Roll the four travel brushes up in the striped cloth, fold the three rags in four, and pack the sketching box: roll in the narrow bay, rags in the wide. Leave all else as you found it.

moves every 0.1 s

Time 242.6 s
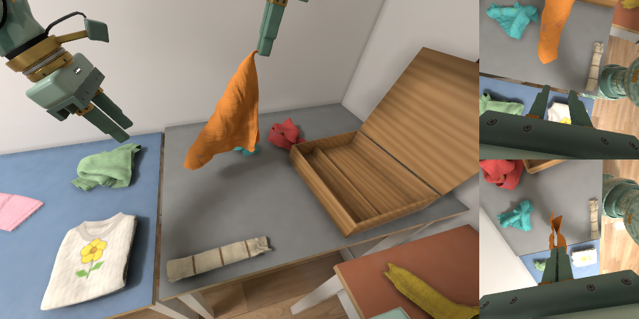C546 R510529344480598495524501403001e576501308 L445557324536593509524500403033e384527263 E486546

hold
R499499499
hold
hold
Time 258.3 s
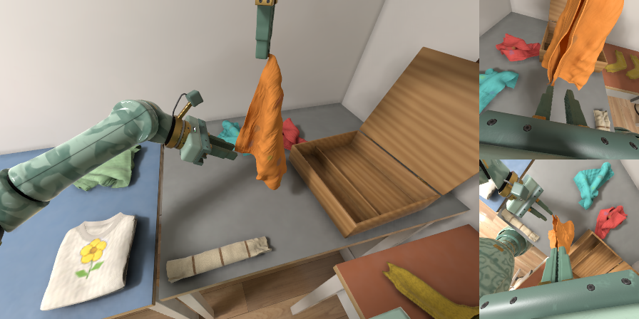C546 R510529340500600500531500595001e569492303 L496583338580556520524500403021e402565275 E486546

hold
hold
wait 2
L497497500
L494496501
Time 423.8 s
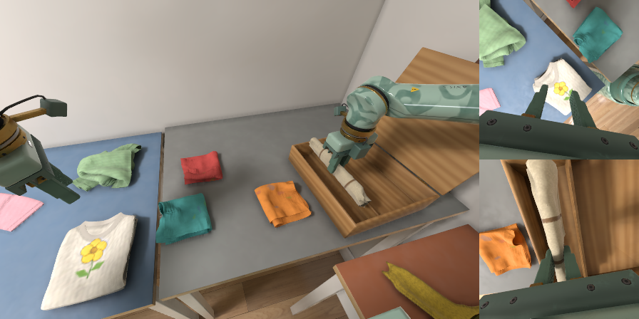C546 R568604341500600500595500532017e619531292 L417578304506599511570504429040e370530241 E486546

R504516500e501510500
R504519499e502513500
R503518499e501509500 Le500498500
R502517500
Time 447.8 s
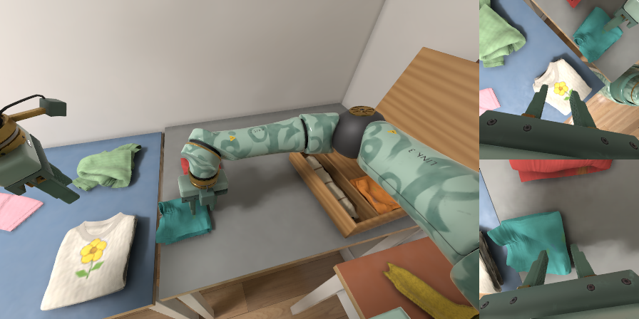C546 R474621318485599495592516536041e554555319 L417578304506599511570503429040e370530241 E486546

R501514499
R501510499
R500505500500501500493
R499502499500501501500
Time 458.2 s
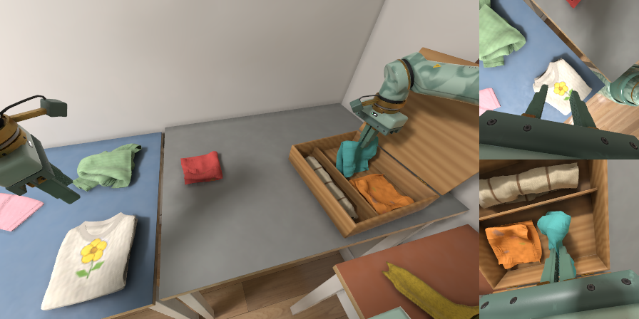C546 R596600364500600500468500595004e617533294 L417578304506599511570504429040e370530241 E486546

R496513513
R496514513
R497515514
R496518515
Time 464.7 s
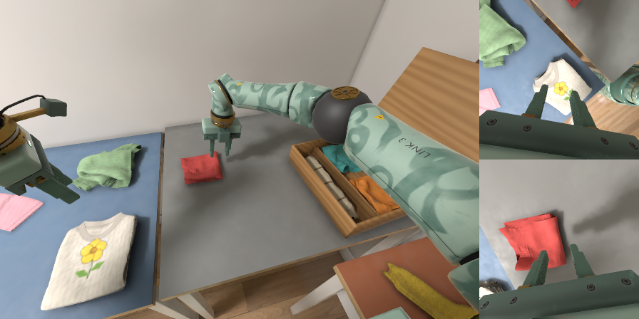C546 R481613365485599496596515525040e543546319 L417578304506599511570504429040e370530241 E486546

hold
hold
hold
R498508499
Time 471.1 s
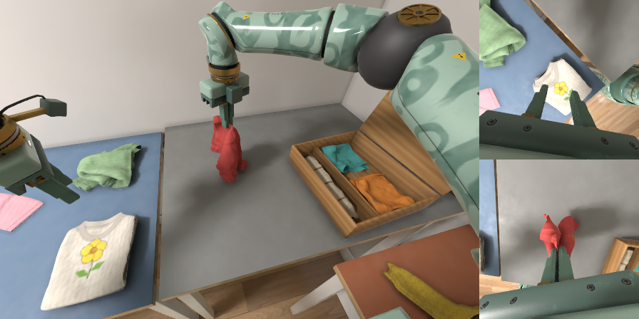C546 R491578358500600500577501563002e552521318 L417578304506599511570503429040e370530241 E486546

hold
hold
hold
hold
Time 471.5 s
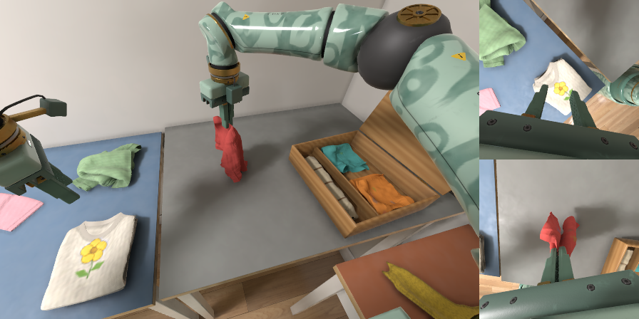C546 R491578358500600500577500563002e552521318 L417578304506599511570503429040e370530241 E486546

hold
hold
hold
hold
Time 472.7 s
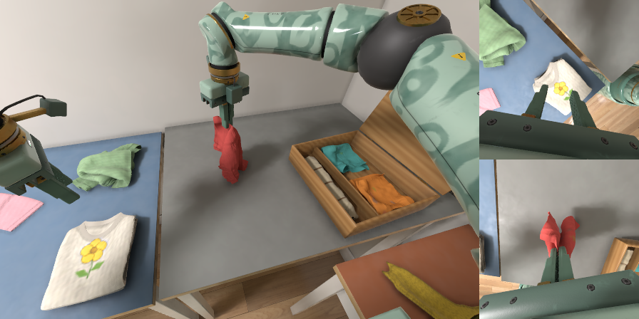C546 R491578358500600500577500563002e552521318 L417578304506599511570503429040e370530241 E486546

hold
hold
hold
hold
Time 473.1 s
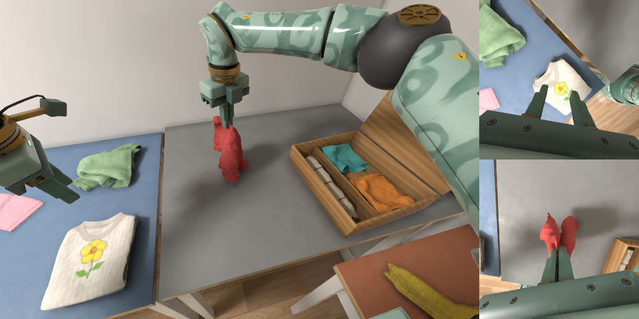C546 R491578358500600500577501563002e552521318 L417578304506599511570503429040e370530241 E486546

hold
hold
hold
hold
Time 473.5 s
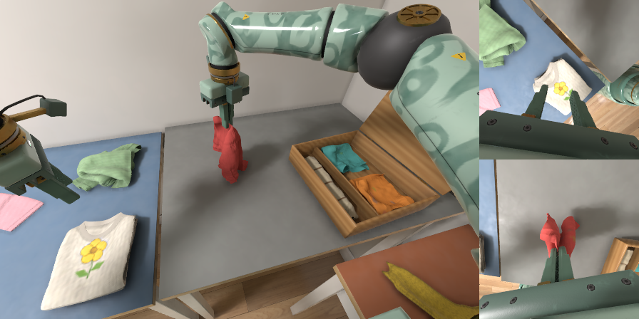C546 R491578358500600500577501563002e552521318 L417578304506599511570503429040e370530241 E486546

hold
hold
hold
hold
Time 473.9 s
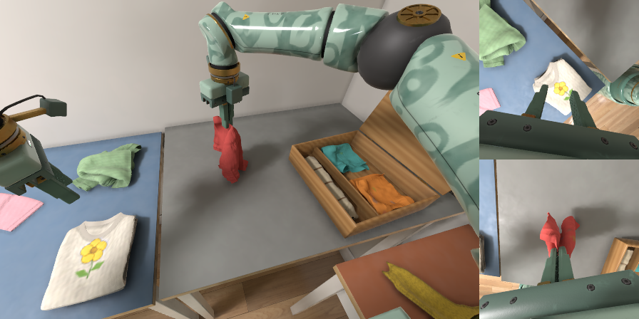C546 R491578358500600500577501563002e552521318 L417578304506599511570503429040e370530241 E486546

hold
hold
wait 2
R492501506504501504500
R485503512508502507500
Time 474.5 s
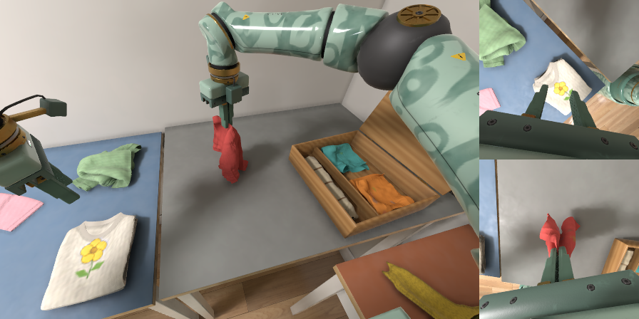C546 R490578359498600502578501563002e552521318 L417578304506599511570504429040e370530241 E486546

R481507515510502509500
R479511517511502510500
R477517519511503510500
R475523520510503511500
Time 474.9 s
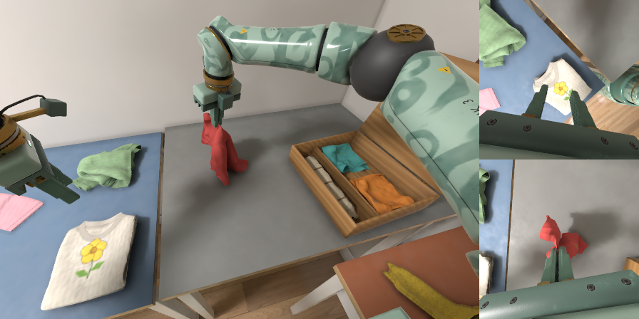C546 R481583366485598516580502560002e551527319 L417578304506599511570504429040e370530241 E486546

R474530521510503511500
R474534521510503511500
R474537520510503510500
R475537520510502511500
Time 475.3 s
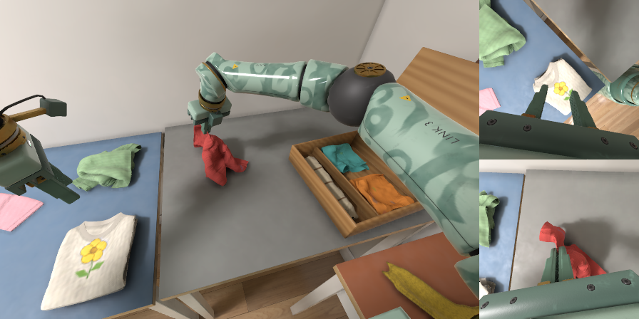C546 R471596375473591530582506557002e546539319 L417578304506599511570504429040e370530241 E486546

R477535518510502511500
R480534516510502510500
R483531514508502508500
R486527511505501506500
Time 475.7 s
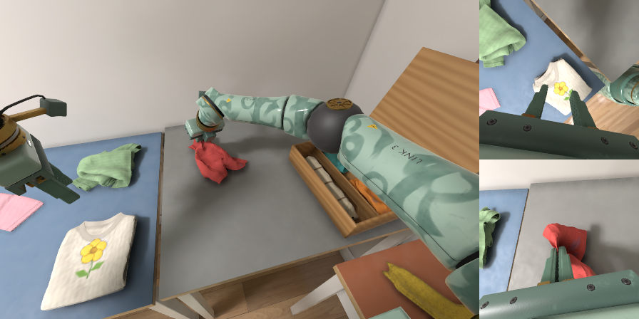C546 R462610382462583542583510556002e541552317 L417578304506599511570504429040e370530241 E486546

R489523509504501504500
R491520507503501503500
R495512504502501502500
R498504501501500501500
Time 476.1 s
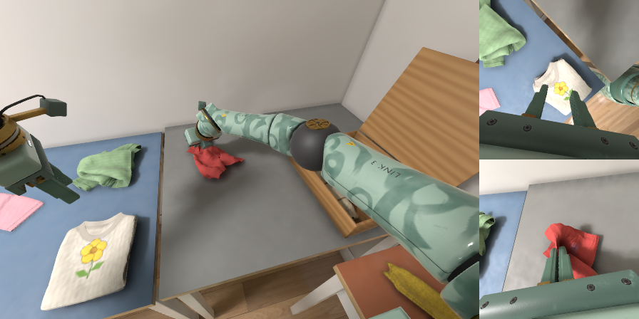C546 R458619385459579545583512555002e534559314 L417578304506599511570504429040e370530241 E486546

hold
hold
R500499500500500500511
R500498500500500500524
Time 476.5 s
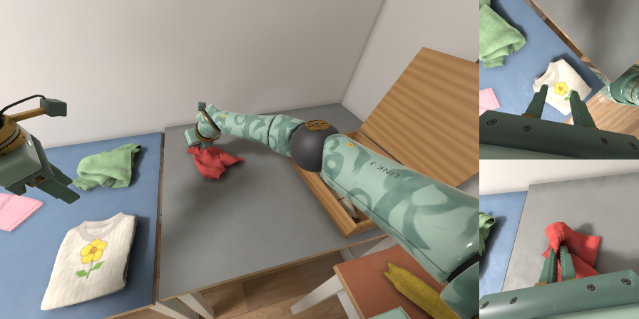C546 R458619386458579545583512555014e534559314 L417578304506599511570503429040e370530241 E486546

R500497499
R501494499500500500504
R503487497499499498500
R506479495497498496504
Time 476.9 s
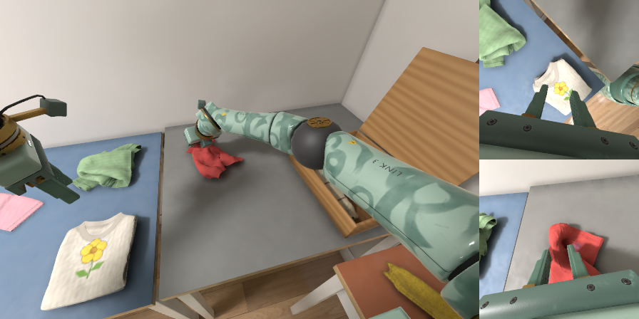C546 R458616385459579545583511555030e536557315 L417578304506599511570503429040e370530241 E486546

R509472492495498494500
R512469490495498493500
R515471488495495492500
R519476489495492491500
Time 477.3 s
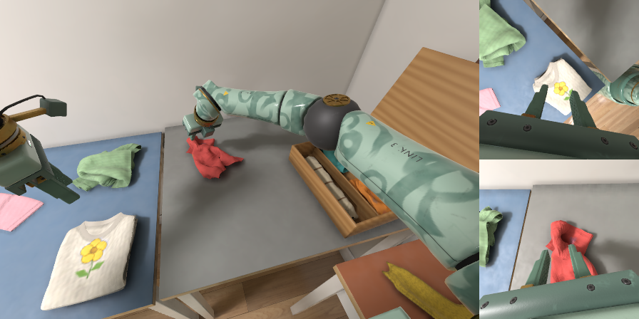C546 R463604382465586538581507558034e540547318 L417578304506599511570503429040e370530241 E486546

R523479489494491491500
R527480489494490490500
R531481488494490490500
R533483488494490490500
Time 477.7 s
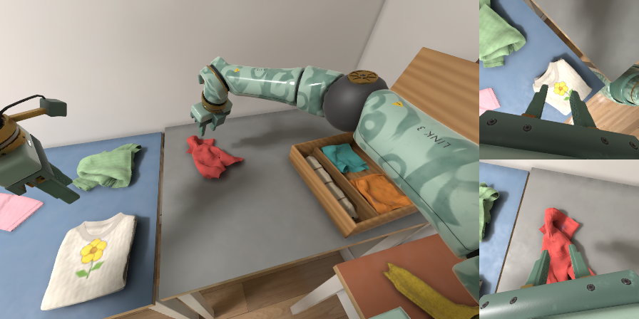C546 R474596377473592527573501569034e547539320 L417578304506599511570503429040e370530241 E486546

R534485489494491490500
R534487490494490490500
R534492489494490490500
R533494490494490490500
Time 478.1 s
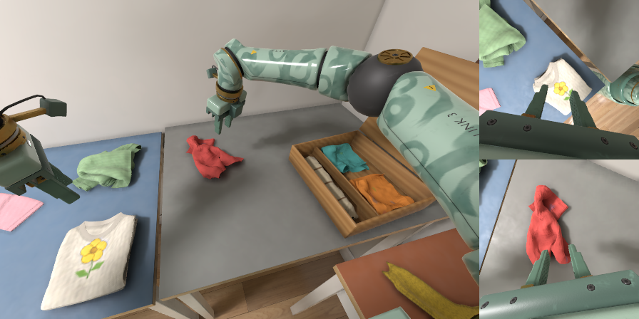C546 R488591373483597517563498578034e555532320 L417578304506599511570503429040e370530241 E486546

R531497490494490491500
R530499491495489492500
R529501492495488493500
R530501492494488494500
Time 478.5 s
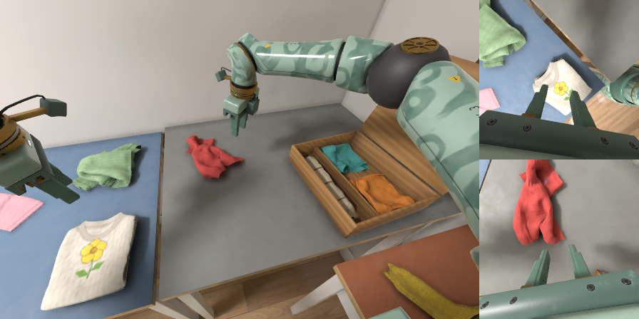C546 R500591369492599508549497587034e561529320 L417578304506599511570503429040e370530241 E486546

R529502492494488494500
R527502494495489494500
R517502496497493496500
R507501498498497498500
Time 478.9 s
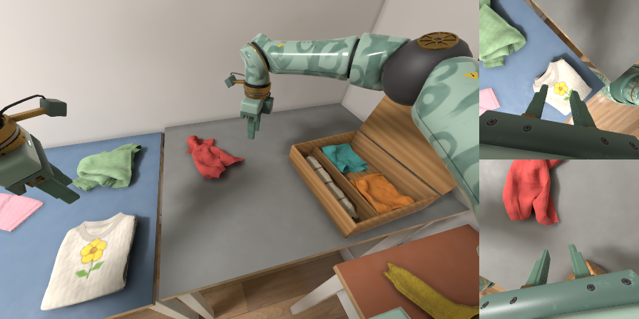C546 R510592367499600500536500593034e565528319 L417578304506599511570503429040e370530241 E486546

hold
hold
R498500500500507501503
R496502501500514501500
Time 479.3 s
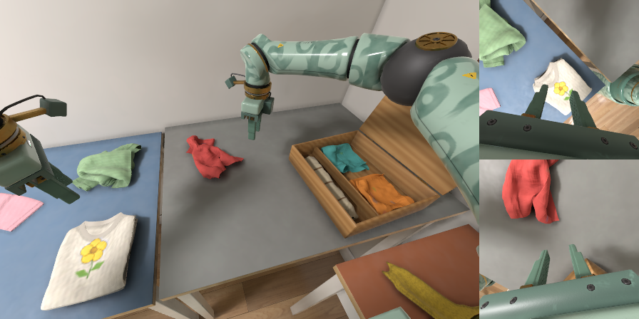C546 R510592367499600499538501592037e565528319 L417578304506599511570503429040e370530241 E486546

R495504501499518502500
R495505501499518502500
R496506501499518502500
R496508501499518502500
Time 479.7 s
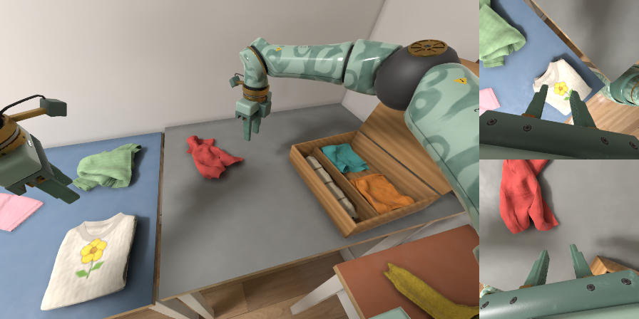C546 R508594368496600498561504579037e563530320 L417578304506599511570503429040e370530241 E486546

R496510500499518502500
R496511500500518502500
R497511501500518502500
R497512501499518502500
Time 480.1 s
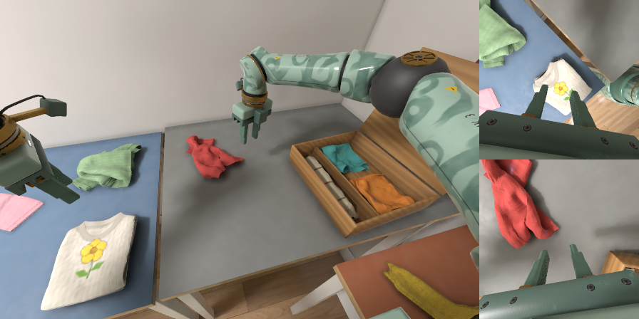C546 R507599368493600499579506561037e563534320 L417578304506599511570503429040e370530241 E486546

R497513501499518502500
R496514500499518502500
R497514501499518502500
R497515501499518502500
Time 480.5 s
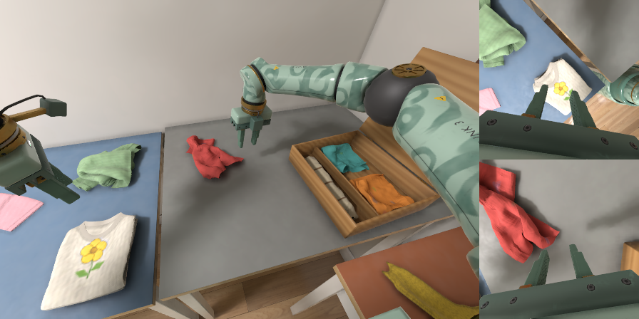C546 R505605369490600499592510538037e563538320 L417578304506599511570504429040e370530241 E486546

R497515501499517502500
R497517500499517502500
R497518500499515502500
R497521500499513502500
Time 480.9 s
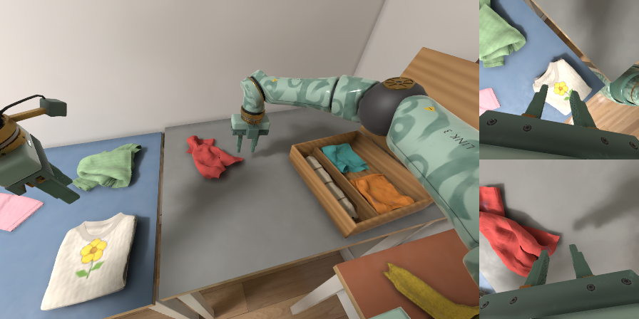C546 R504612369487599500598513514037e563543320 L417578304506599511570503429040e370530241 E486546

R497523501499512503500
R498524501499511503500
R499521500499507501500
R499517499
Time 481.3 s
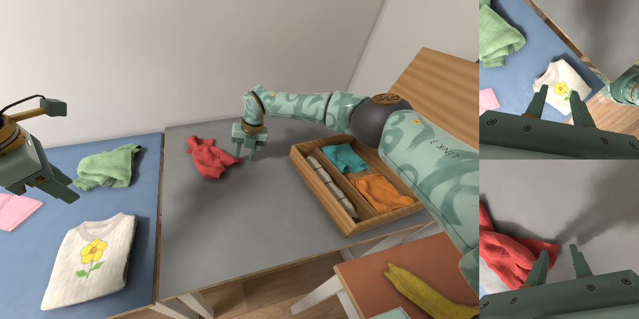C546 R503622370484599500599516499037e562550320 L417578304506599511570504429040e370530241 E486546

R500510499
R500505499501500501495
R500502500
R498502500500500502495
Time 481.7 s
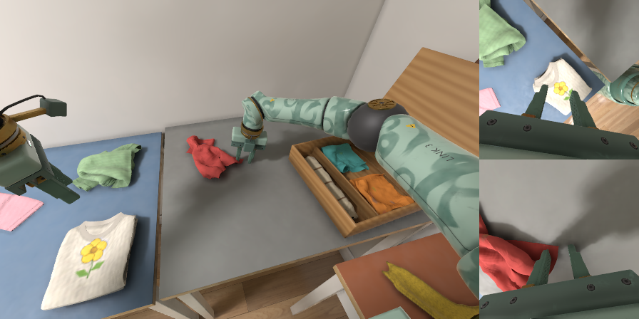C546 R502624370484599501599516499032e561552320 L417578304506599511570504429040e370530241 E486546

R497502500
R496501500500500502495
R495501500500499503500
R495501500500499503494
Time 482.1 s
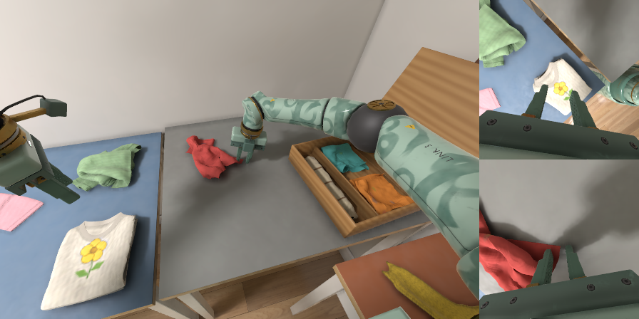C546 R502624370482598500598518499024e561552320 L417578304506599511570504429040e370530241 E486546

R495501500
R496501500501500502494
R496501500500500503500
R497500500500500503488
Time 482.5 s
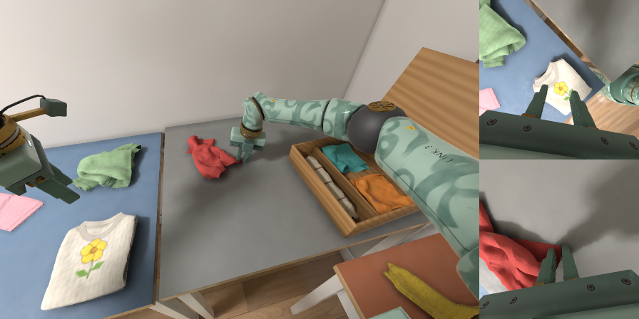C546 R500625370479598500598521499012e562553320 L417578304506599511570504429040e370530241 E486546

R495501500
R496501500
hold
hold
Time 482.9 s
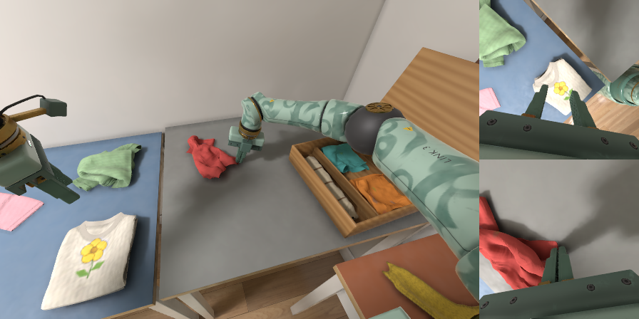C546 R498624370477597500597523499002e561553319 L417578304506599511570504429040e370530241 E486546

hold
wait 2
R501495499
R501489500
R502484501
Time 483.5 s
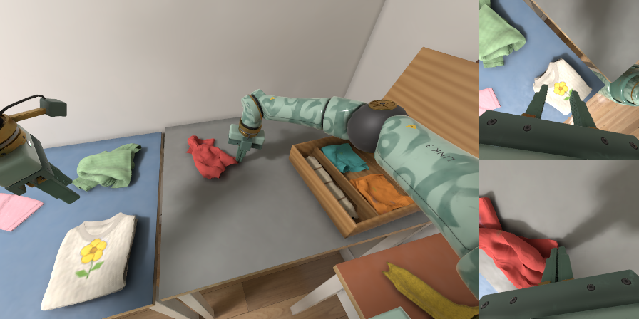C546 R499622370477597500597523499002e561552319 L417578304506599511570503429040e370530241 E486546

R503482502
R505480504
R506481505
R504487504
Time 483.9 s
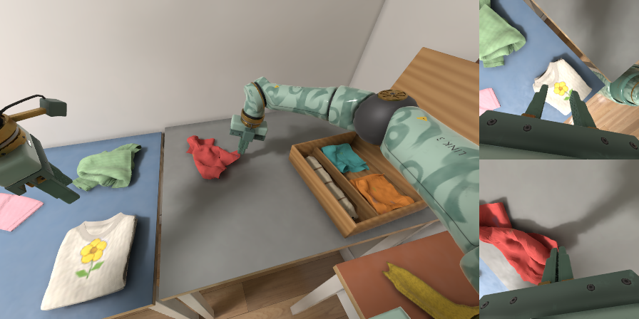C546 R500614371477597501597523499002e563548320 L417578304506599511570504429040e370530241 E486546

hold
hold
hold
R507498505502505500500 L515502509500504500500
R513496511503510499500 L530505518499508501500
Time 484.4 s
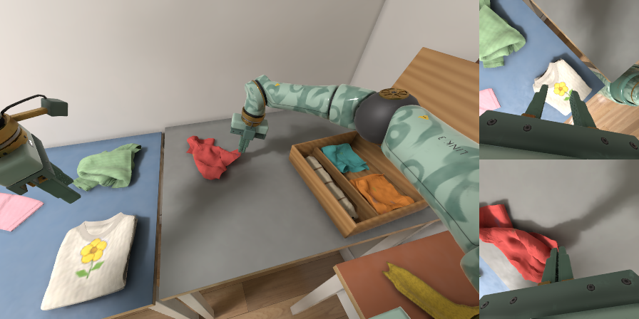C546 R501614372477597502597523497002e564547320 L419578306506599511569503428040e371530243 E486546

R517496515503513499500 L539507523499509502500
R516497514503512499500 L538507522499509502500
R515496513504512499500 L535507521500509501500
R515496513504513499500 L535507520500509501497
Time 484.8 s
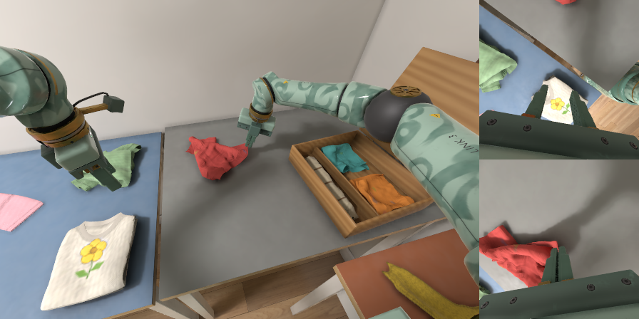C546 R508612378480597510596522481002e567546320 L434581315505600508558504419040e380529259 E486546

R516497513504513499500 L533507520499509501497
R516497513504512499500 L532507519500508502500
R515497512503511500500 L530508518501507502500
R514497512503511500500 L529508517502506502497
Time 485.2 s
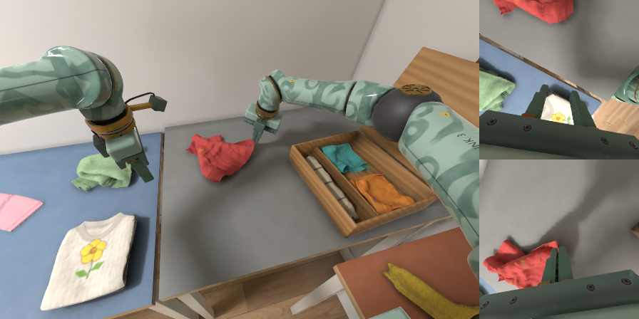C546 R514611384483597518591522465002e570545319 L447585323503600507548504413040e391530272 E486546

R514498513503510501500 L528508517502506502497
R515498513503510501500 L528509517502506502500
R515498513502510501500 L527510516502506502500
R515497512502510500500 L526509516503506502500
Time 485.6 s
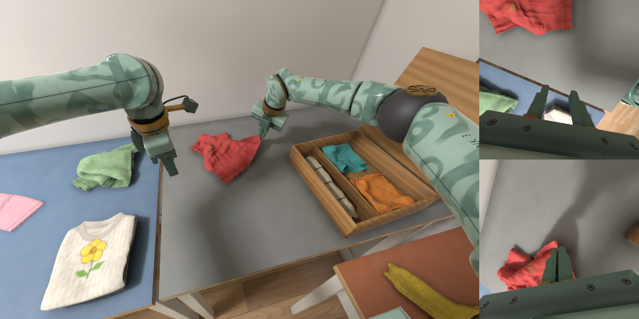C546 R520610389485596524585525453002e572545319 L459589330500600508540507409037e403533280 E486546

R514498512503510500500 L525509515503506502500
R514498512503510500500 L524509515502506502500
R515498512503510501500 L523509514502506502500
R515498512503511501500 L523510514502506502500
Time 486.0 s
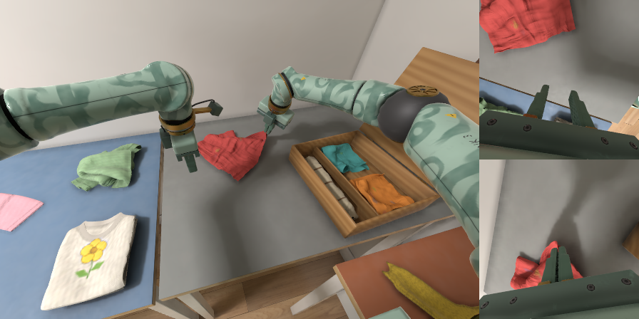C546 R526610395488595529577527442002e573546319 L469593337498599511532511406037e414536285 E486546

R514499512502511501500 L522510513502506502500
R513499512502509500500 L519510511502505502500
R508499507502506500500 L512506507502503501500
R503499502
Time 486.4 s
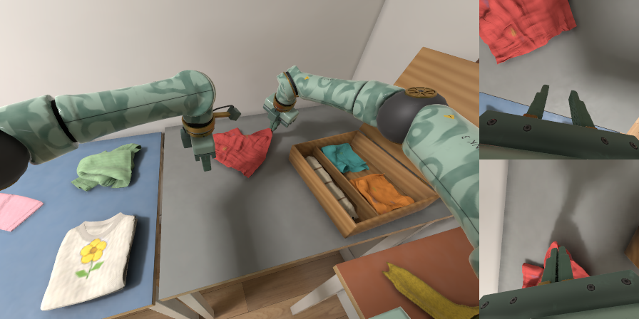C546 R531610399492594533569530434002e572546319 L477597341496599513525514404037e423539288 E486546

L500499499
hold
hold
hold
hold
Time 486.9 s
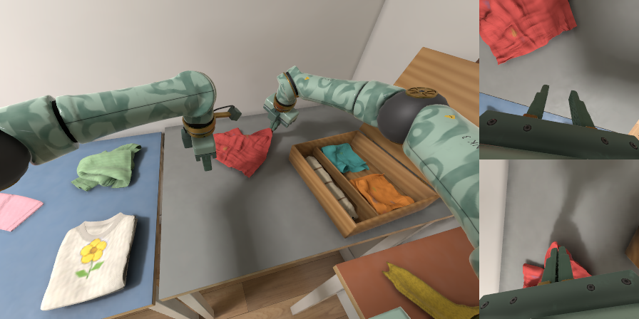C546 R531610399492594534569530434002e573546319 L477597341496599514525514404037e423539288 E486546

hold
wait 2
L521507505501499498503
L540515510502497496500
L548520510503496495500
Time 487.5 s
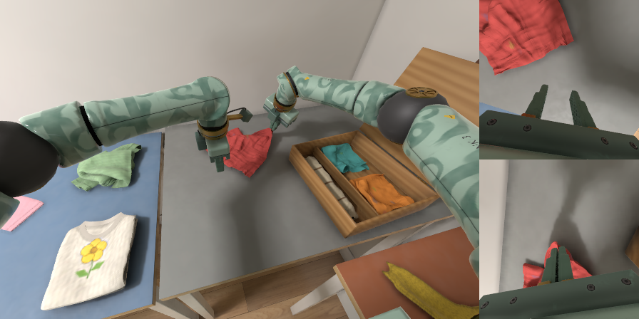C546 R531610399492594534569530434002e573546319 L487601344499599515528515405040e429542290 E486546

L544521510503496495500
L537521508503496495500
L531521507503496495500
L525522506502496496500
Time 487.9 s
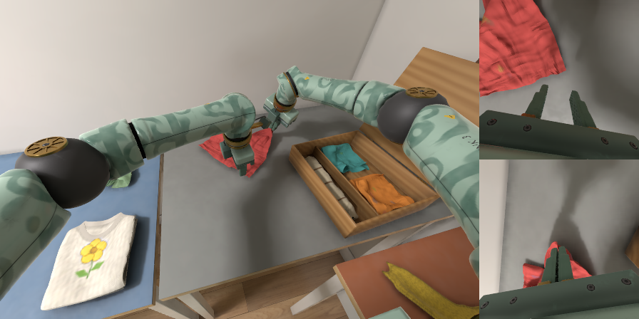C546 R531610399492594534569530434002e573546319 L501610348505598518534516407040e443549290 E486546

L521523506501497498500
L516524505501498499500
L512523504501498500500
L506522502
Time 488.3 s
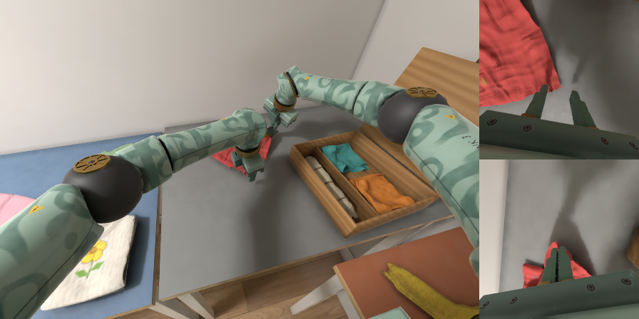C546 R531610399492594534569530434002e573546319 L507620350505598519538516409040e454555288 E486546

L502518501
L501513500
L500506500501500499495
L500502500
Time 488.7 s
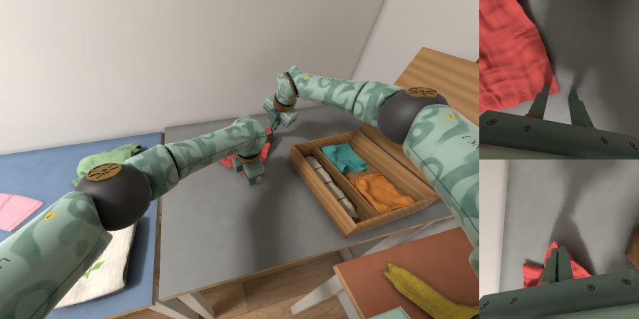C546 R531610399492594534569530434002e573546319 L508625350506598519538516409035e456558287 E486546

L499500502501500500494
L498500503502500501500
L498499503502499501495
L498499503502499501500
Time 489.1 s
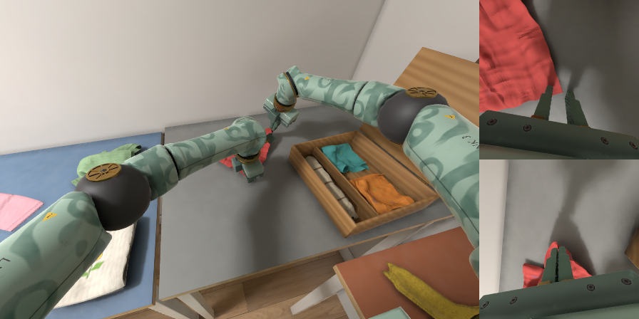C546 R531610399492594534569530434002e573546319 L507625351504598522538518409023e456558287 E486546

L499499503502500501494
L499499502502500501500
L499499502502500501495
L499499503502500501500
